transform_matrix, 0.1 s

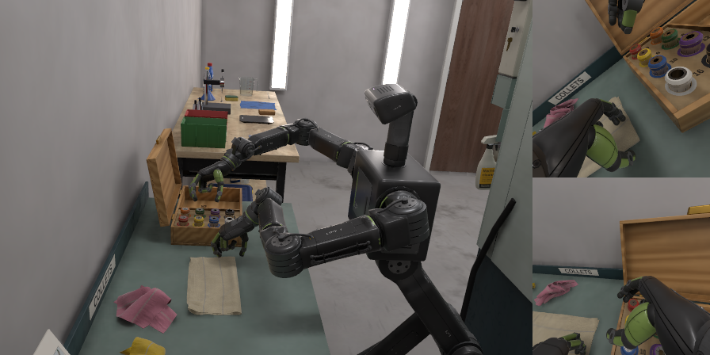R 567 -177 168, 6 67 -74, 100 -8 1, 56, tips 15 11 124, 23 83 125, 7 82 125, -10 40 66, -21 39 59. L 479 -63 32, 1 -5 -100, -100 -3 -1, 54, tips 15 -12 124, 24 -81 126, 6 -82 125, -10 -40 66, -21 -39 60. Base. Camera 484 1286 792, -7 -93 -35, -100 5 7
right matrix: 0.058 0.997 0.060 0.567 0.737 -0.083 0.670 -0.177 0.673 0.005 -0.740 0.168; gripper: 0.056; thumb: 0.015 0.011 0.124; index: 0.023 0.083 0.125; middle: 0.007 0.082 0.125; ring: -0.010 0.040 0.066; little: -0.021 0.039 0.059
left matrix: 0.026 -1.000 0.012 0.479 -0.998 -0.027 -0.048 -0.063 0.048 -0.011 -0.999 0.032; gripper: 0.054; thumb: 0.015 -0.012 0.124; index: 0.024 -0.081 0.126; middle: 0.006 -0.082 0.125; ring: -0.010 -0.040 0.066; little: -0.021 -0.039 0.060
base: 0.000 0.000 0.000

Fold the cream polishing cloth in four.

right matrix: 0.058 0.997 0.060 0.567 0.737 -0.083 0.670 -0.176 0.673 0.005 -0.740 0.169; index: 0.023 0.082 0.126
left matrix: 0.041 -0.999 0.015 0.481 -0.998 -0.042 -0.046 -0.061 0.046 -0.013 -0.999 0.029; gripper: 0.055; index: 0.024 -0.082 0.125; ring: -0.010 -0.041 0.066; little: -0.021 -0.039 0.059
